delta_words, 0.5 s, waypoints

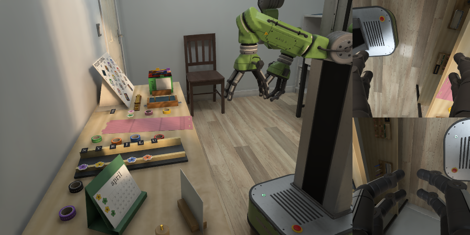R 371 380 1044, -41 91 -8, 89 42 17, 18, tips 18 -17 147, 18 17 146, -18 17 146, -18 -17 146. L 242 314 905, -1 100 0, -97 -1 -23, 126, tips 18 74 147, 18 -74 147, -18 -74 147, -18 74 147. Base. Camera 503, -3 40 92, 100 7 0

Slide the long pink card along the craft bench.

R left 5 down 2 tipaway 0 open 1t500500500i500500500m500500500r500500500 L left 6 down 2 tipaway 0 B598462448
